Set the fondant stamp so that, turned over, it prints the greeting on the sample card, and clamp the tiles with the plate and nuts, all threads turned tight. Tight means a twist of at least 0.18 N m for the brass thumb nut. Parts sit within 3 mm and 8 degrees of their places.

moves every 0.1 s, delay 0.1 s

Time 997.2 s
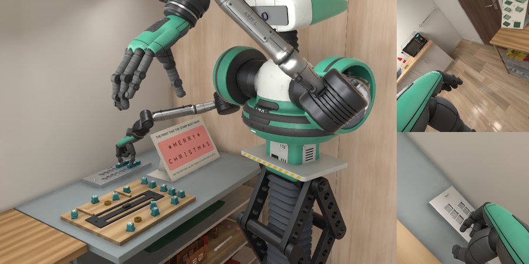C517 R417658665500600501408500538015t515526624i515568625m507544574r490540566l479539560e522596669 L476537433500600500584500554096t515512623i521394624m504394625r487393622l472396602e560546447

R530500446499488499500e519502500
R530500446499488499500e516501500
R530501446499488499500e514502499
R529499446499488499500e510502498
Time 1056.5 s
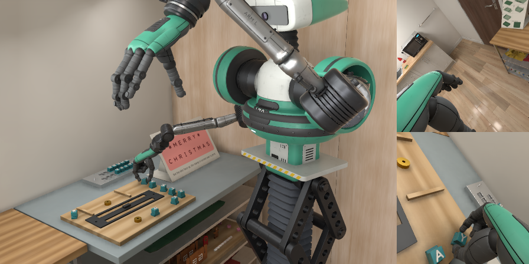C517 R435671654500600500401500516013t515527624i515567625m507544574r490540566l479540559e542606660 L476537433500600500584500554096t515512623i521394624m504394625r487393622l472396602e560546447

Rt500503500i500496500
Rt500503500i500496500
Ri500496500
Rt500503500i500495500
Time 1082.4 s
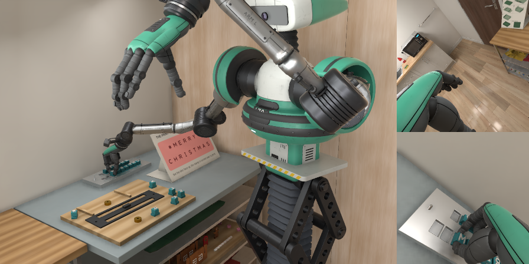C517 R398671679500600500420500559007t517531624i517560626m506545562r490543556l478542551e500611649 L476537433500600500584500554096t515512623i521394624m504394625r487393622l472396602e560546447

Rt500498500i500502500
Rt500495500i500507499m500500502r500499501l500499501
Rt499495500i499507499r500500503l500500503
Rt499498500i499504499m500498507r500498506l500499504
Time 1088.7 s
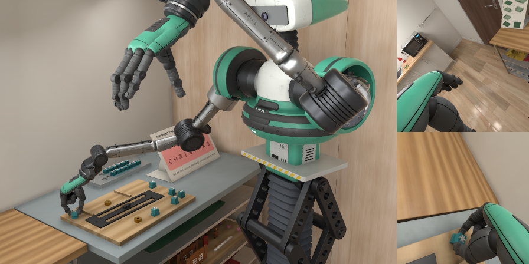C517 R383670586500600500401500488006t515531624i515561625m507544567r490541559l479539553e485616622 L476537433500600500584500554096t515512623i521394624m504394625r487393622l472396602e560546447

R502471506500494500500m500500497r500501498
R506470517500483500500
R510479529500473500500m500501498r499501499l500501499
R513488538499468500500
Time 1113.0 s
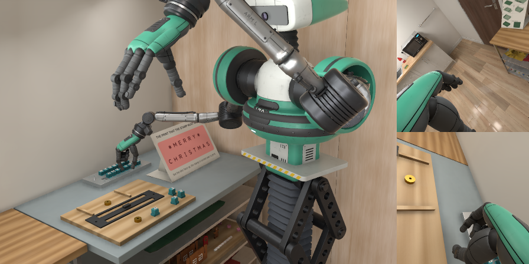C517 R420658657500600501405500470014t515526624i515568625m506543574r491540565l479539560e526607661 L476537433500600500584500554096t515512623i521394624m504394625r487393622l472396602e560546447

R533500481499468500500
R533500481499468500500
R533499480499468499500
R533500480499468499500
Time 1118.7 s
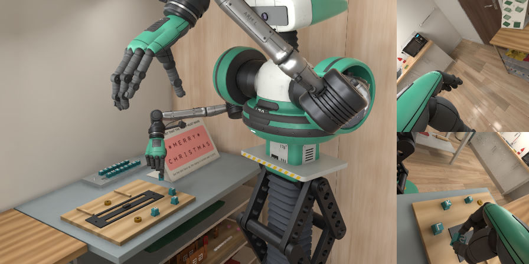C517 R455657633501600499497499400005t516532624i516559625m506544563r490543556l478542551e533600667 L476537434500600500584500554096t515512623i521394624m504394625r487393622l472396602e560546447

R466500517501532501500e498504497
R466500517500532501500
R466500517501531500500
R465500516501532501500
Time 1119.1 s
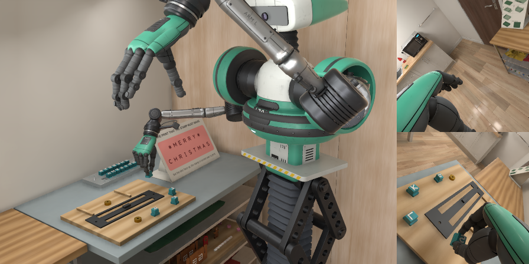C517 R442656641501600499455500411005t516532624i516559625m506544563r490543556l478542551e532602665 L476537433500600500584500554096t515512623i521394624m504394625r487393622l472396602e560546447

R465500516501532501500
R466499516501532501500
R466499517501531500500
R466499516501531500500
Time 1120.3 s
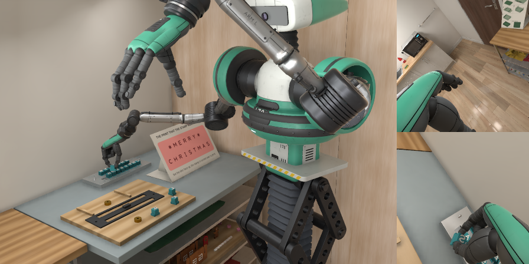C517 R401657662501600498402501522005t516532624i516560625m506545563r490543556l478542551e509608657 L476537434499600500584501554096t515512623i521394624m504394625r487393622l472396602e560546447

R477514511502526500500
R485516506502521500500
R493517502501513500500
R497516501501506501500
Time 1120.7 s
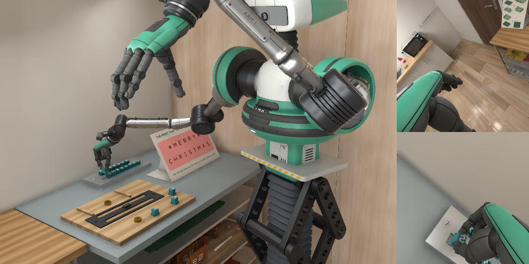C517 R392662667500600499417501555005t515532624i516560626m506545563r490543556l478542551e497609650 L476537433500600500584500554096t515512623i521394624m504394625r487393622l472396602e560546447

R500511501
R500506500
hold
hold
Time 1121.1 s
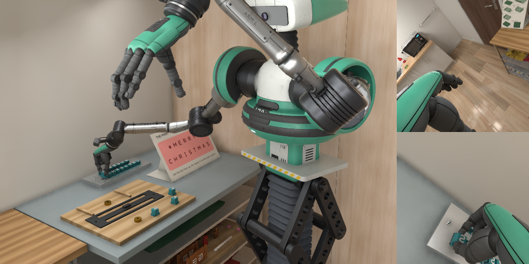C517 R391667668500600500420500560005t515532624i516560626m506545563r490543556l478542551e496610647 L476537433500600500584500554096t515512623i521394624m504394625r487393622l472396602e560546447

hold
R500501502
R499502504
R499503504
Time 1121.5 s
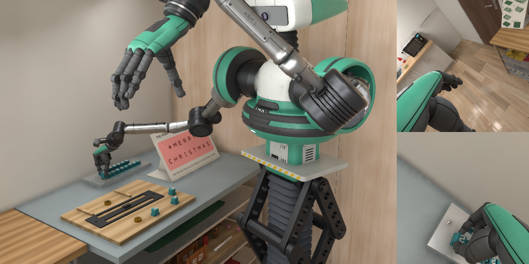C517 R391667668500600500420500560005t515532624i516560626m506545563r490543556l478542551e496610647 L476537433500600500584500554096t515512623i521394624m504394625r487393622l472396602e560546447

R499504503
R500503502
R500503502
R500503501
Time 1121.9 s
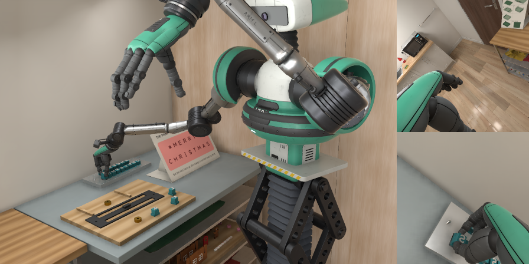C517 R390669669500600500420500560005t515532624i516560626m506545563r490543556l478542551e495610647 L476537434500600500584500554096t515512623i521394624m504394625r487393622l472396602e560546447

R500504499
R500503499
hold
hold
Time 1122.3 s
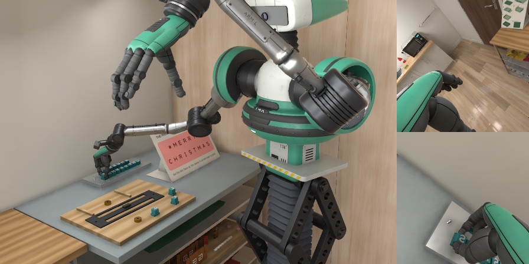C517 R390670669500600500420500560005t515532624i516560626m506545563r490543556l478542551e495610647 L476537433500600500584500554096t515512623i521394624m504394625r487393622l472396602e560546447

hold
R501501500
Rt501512496i502487496
R500501500t500504499i501496499
Rt500499500i500501500
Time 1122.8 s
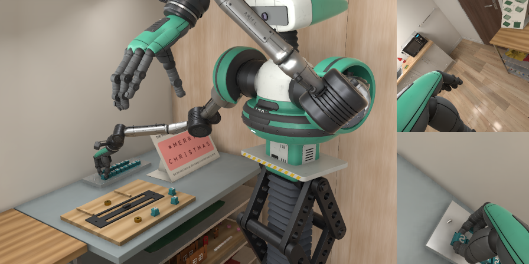C517 R390671669499600500420500560005t515532624i515560626m506545563r490543556l478542551e495610646 L476537433500600500584500554096t515512623i521394624m504394625r487393622l472396602e560546447

R500500500t500499500
Rt500498500i499501500
Rt500498500i499502500
Rt500494500i499506499m500499502r500499501l500499501
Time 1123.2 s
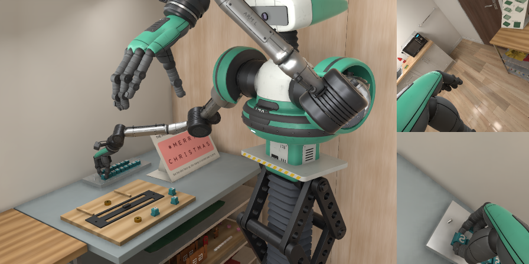C517 R390671669500600500420500560008t515530624i515562626m506545563r490543556l478542551e495610646 L476537433500600500584500554096t515512623i521394624m504394625r487393622l472396602e560546447

Rt500495500i500506499m500500502r500499502l500500503
Rt500498500i500504500m500499504r500498506l500499504
Rm500499507r500499504l501497504
Rr500497504l501498505
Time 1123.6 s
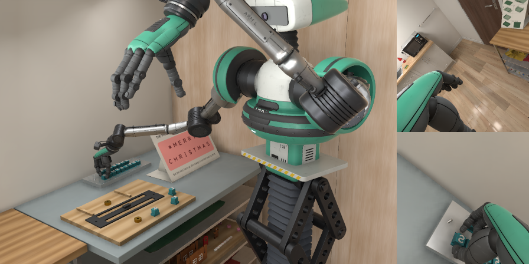C517 R390671669500600500420500560016t515525624i515568625m506545565r490542559l478541554e495610646 L476537433500600500584500554096t515512623i521394624m504394625r487393622l472396602e560546447

Rm500501504r500498504
Rm500500502
Rm500500502l500500502
Rm500500502r500501501
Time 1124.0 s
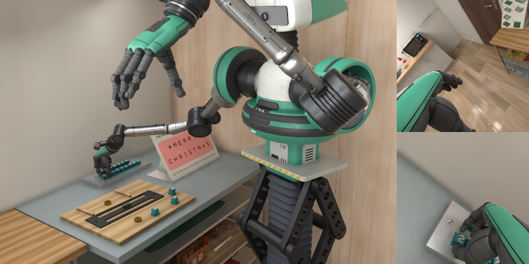C517 R390671669500600500420500560015t515526624i515569626m506544572r490539564l478539559e495610646 L476537433500600500584500554096t515512623i521394624m504394625r487393622l472396602e560546447

Rm500500502r500501501
R500495500r500501501
R500486500
R500478500
R500475500
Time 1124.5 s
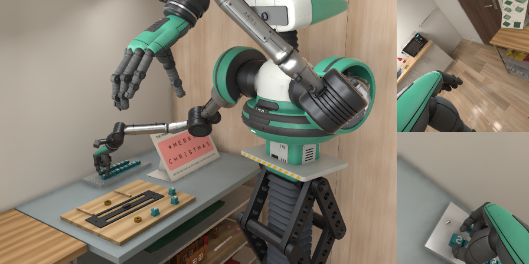C517 R390667669499600500420500560015t515526624i515569626m506544574r490540566l478539560e495610647 L476537433500600500584500554096t515512623i521394624m504394625r487393622l472396602e560546447

R500481500
R500490500
hold
hold
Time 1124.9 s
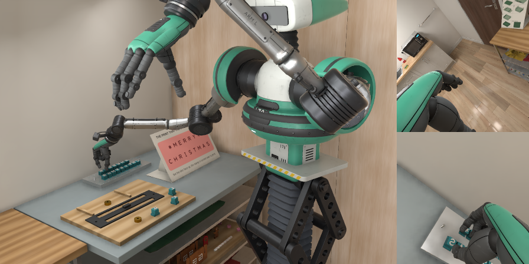C517 R390661669499600500420500560015t515526624i515569626m506544574r490540566l478539560e496609649 L476537433500600500584500554096t515512623i521394624m504394625r487393622l472396602e560546447

hold
R501499502 B500500502
R503499504 B499499504
R504499505500501500500 B498499506
R506500508 B498498508
R507501510500502500500 B497498511
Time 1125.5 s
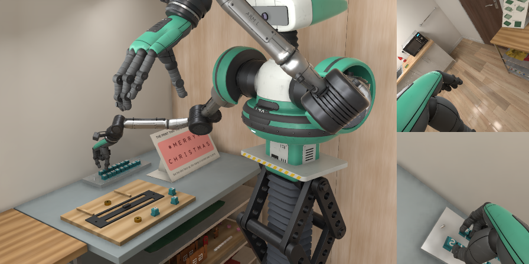C517 R390661669500600500419500559015t515526624i515569626m506544574r490540566l478539560e496609649 L477537433500600500584500555096t515512623i521394624m504394625r487393622l472396602e561546447

R508500512500503500500e506498507 B496497513
R509500514500504500500 B495497516
R512499516500504500500 B496496518
R513500516500504500500 B495496520
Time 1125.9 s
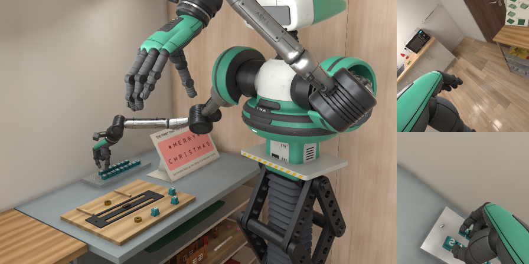C517 R390661669499600500420500559015t515526624i515569626m506544574r490540566l478539560e496609651 L482537432500600500582500558096t515512623i521394624m504394625r487393622l472396602e566546449

R513500518500504500500 B494496520
R513500519500504500500 B494496522
R515500521500504500500 B494495524
R516500521500505500500 B494495525
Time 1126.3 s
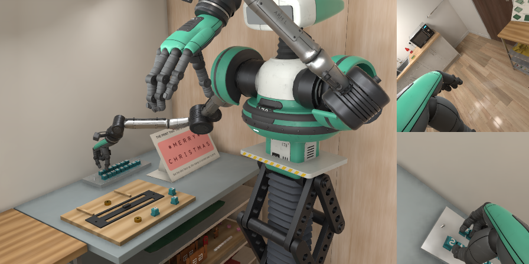C517 R390661669499600500419500559015t515526624i515569626m506544574r490540566l478539560e496609652 L491537430500600500578500562096t515512623i521394624m504394625r487393622l472396602e573546452

R515500522500505499500 B493494525
R515500522500505499500 B493495525
R516500522500505500500 B493494526
R516500522500505500500 B493495526
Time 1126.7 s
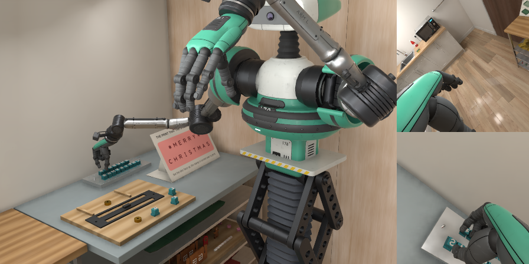C517 R390661669500600500419500559015t515526624i515569626m506544574r490540566l478539560e496610653 L501537429500600500574500568096t515512623i521394624m504394625r487393622l472396602e581546456

R515499521500505500500 B493495525
R515500521500505500500 B493495524
R515500520500505500500 B494495523
R513500519500505500500 B494495523
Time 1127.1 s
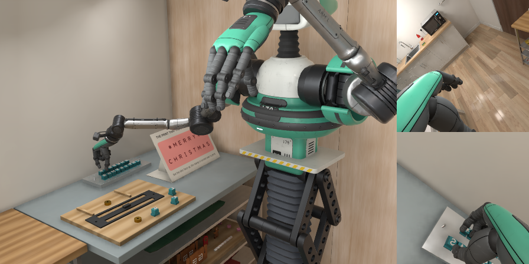C517 R390661668499600499419500559015t515526624i515569626m506544574r490540566l478539560e496611654 L512537428500600500569500573096t515512623i521394624m504394625r487393622l472396602e590546461

R512501517500504499500 B494496521
R511499515501503500500e509498507 B495496519
R511500515501503500500 B496497517
R510500513500503500500 B496497515
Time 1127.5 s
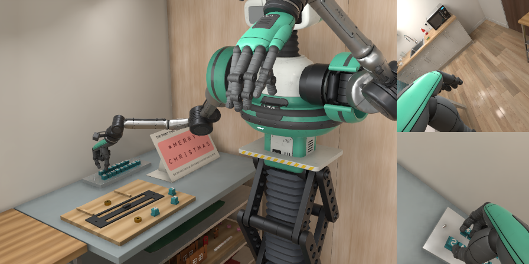C517 R390661668500600499419500559015t515526624i515569626m506544574r490540566l478539560e496611655 L521537429500600500564500577096t515512623i521394624m504394625r487393622l472396602e597546466

R508500510500503500500 B496497513
R505499509500502500500 B497498511
R504500507500502500500 B498498508
R503500505 B498499505
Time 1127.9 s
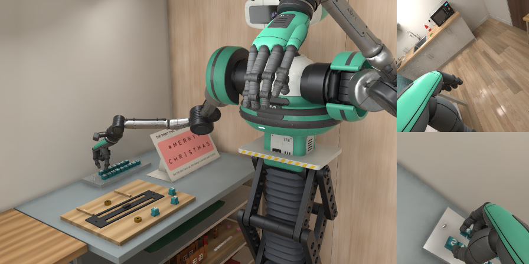C517 R390661668499600500419499559015t515526624i515569626m506544574r490540566l478539560e496611655 L527537429500600500561500579096t515512623i521394624m504394625r487393622l472396602e601546469

R502500502 B499499503
R501500501
hold
hold
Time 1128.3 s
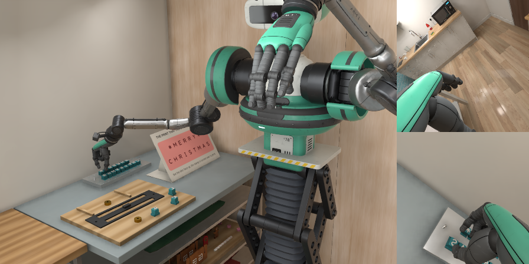C517 R390661668499600500419500559015t515526624i515569626m506544574r490540566l478539560e496611656 L528537429500600500560500580096t515512623i521394624m504394625r487393622l472396602e602546470

hold
hold
R500499500 L500501500
Re500503501 L500504500e495509499
Re500507502 L500509500e491517498
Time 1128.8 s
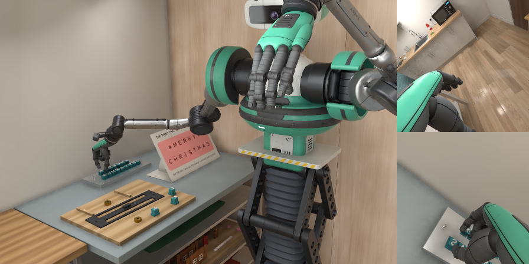C517 R390661668499600500419500559015t515526624i515569626m506544574r490540566l478539560e496611656 L528537429500600500560501580096t515512623i521394624m504394625r487393622l472396602e602546470

Re500511503 L500514500e489523498
Re500514503 L500516499e490524498
R500498500e499516503 L500518500e490526498
Re499517504 L500520500e491527498
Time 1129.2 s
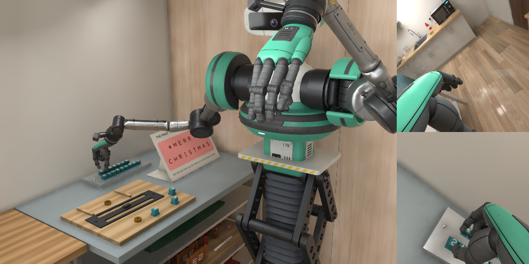C517 R390661668499600500419500559015t515526624i515569626m506544574r490540566l478539560e496615656 L528543429499600500560501580096t515512623i521394624m504394625r487393622l472396602e599554470

Re498517504 L500520500e491527498
Re498516503 L500520500e491527498
Re497515502 L500518500e491526498
R499499500e497513502 L500517501e492523498
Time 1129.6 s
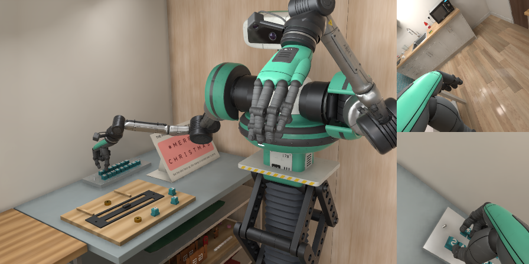C517 R390661668499600500419499559015t515526624i515569626m506544574r490540566l478539560e496622658 L528552429499600500560501580096t515512623i521394624m504394625r487393622l472396602e595565469

Re497512502 L500514501e493519498
R500500500 L501510500e494516499
L501505500e492511500
Le495504500
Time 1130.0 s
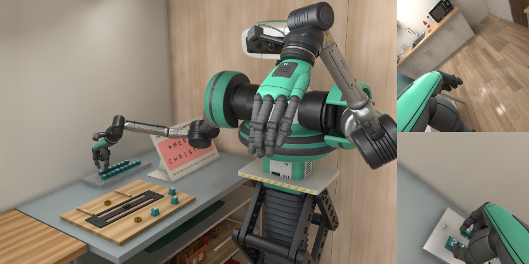C517 R390661668499600500419500559015t515526624i515569626m506544574r490540566l478539560e495627659 L528557429499600500560501580096t515512623i521394624m504394625r487393622l472396602e593574468

hold
hold
hold
hold
R505500491500494500500
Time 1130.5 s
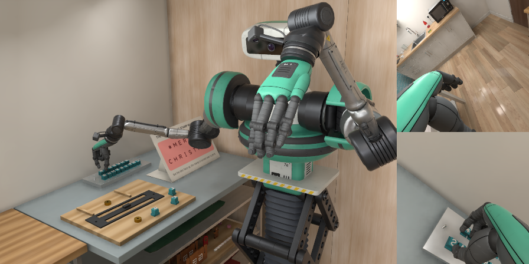C517 R390661668499600500419500559015t515526624i515569626m506544574r490540566l478539560e495627659 L528557429499600500560501580096t515512623i521394624m504394625r487393622l472396602e591575468

R510500484501489499500
R509500486501491499500
hold
hold
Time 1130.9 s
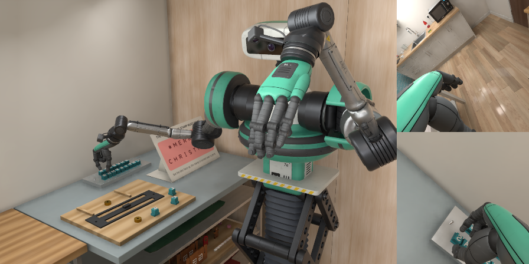C517 R393661663500600501413500550015t515526624i515569626m506544574r490540566l478539560e498628659 L528557429499600500560501580096t515512623i521394624m504394625r487393622l472396602e591575468

hold
hold
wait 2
Rt500496501i500505501
Rt499484502i499517502
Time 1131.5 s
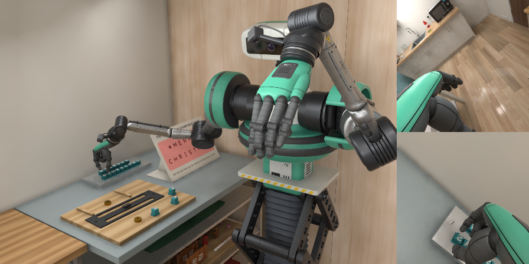C517 R393661663500600500413500550015t515526624i515569626m506544574r490540566l478539560e498628659 L528557429499600500560501580096t515512623i521394624m504394625r487393622l472396602e591575468

Rt500473501i500526500
Rt500470498i500529496
Rt501477496i501520496
Rt500487497
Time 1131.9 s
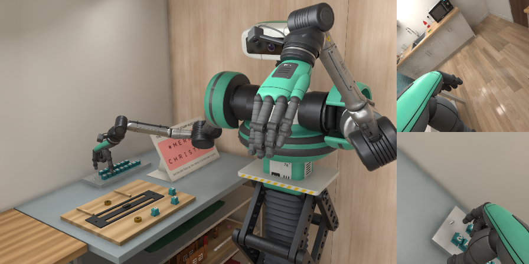C517 R393661663500600500413500550054t515501626i515595626m506544574r490540566l478539560e498628659 L528557429499600500560501580096t515512623i521394624m504394625r487393622l472396602e591575468

hold
hold
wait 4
R502500497500498500500t501503501i500498501
R510501483501489500500t500512502i499488502
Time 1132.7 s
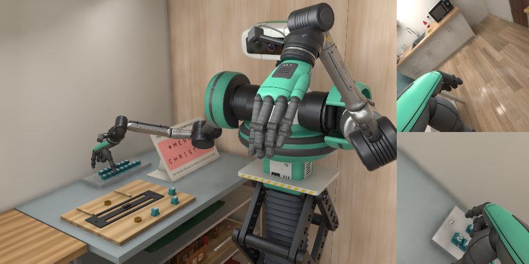C517 R393661663500600500413500550072t515488623i515606624m506544574r490540566l478539560e498628659 L528557429499600500560501580096t515512623i521394624m504394625r487393622l472396602e591575468

R520503466502478499500t500515501i499483498
R527504455503470499500t500514497i500486496
R529504451502468499500t500510492i500490490e525497509
R529504450502468500500t500511485i501489485e522494510
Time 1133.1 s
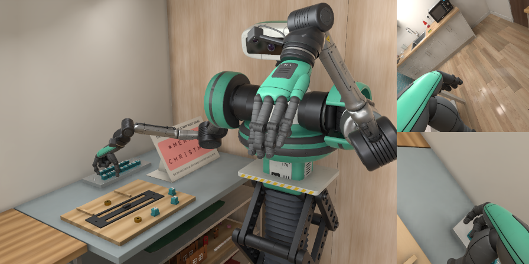C517 R400662649501600504402500521045t515505623i515587621m506544574r490540566l478539560e505628661 L528557429500600500560501580096t515512623i521394624m504394625r487393622l472396602e591575468

R530505450502467500500t501510486i502489488
R530505450503467500500t501510490i501495493
R529505450503467500500t500503498i500500499l501500499
R529505450502468500500t500499499i500498500l501500500
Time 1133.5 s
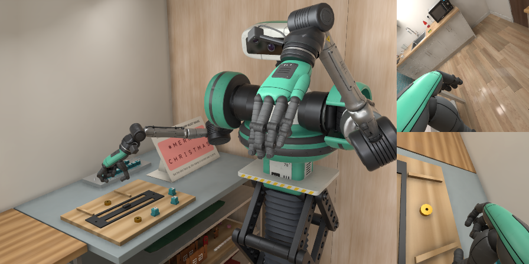C517 R411664629498600509403500477027t516518607i516575608m506544574r490540566l478539560e513626664 L528557429500600500560501580096t515512623i521394624m504394625r487393622l472396602e591575468

R528505452502469501500t500502499
R525504459501473501500t500504498i500496499m500500499l500500499
R521504465501477501500t500501500i500499500m500500501l500500499
R516504473501482500500t500501500i500498500m499500500e497500500
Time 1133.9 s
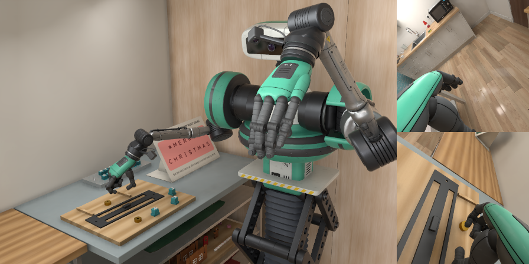C517 R421666611493599510419501441023t516520606i517573607m506544574r490540566l479539559e514623666 L528557429499600500560501580096t515512623i521394624m504394625r487393622l472396602e591575468

R513505478501485500500i500501500m500500501l500500501e500507495
R510505483500488500500e501507495
R508506487500491501500
R504504493500495501500
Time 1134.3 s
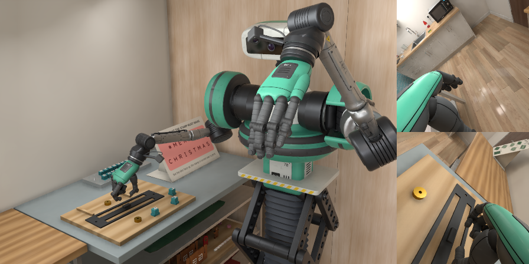C517 R426668603491599510433501426023t516520606i517573608m506544575r490540566l479539560e513624665 L528557429499600500560501580096t515512623i521394624m504394625r487393622l472396602e591575468

hold
hold
hold
hold
R500507500
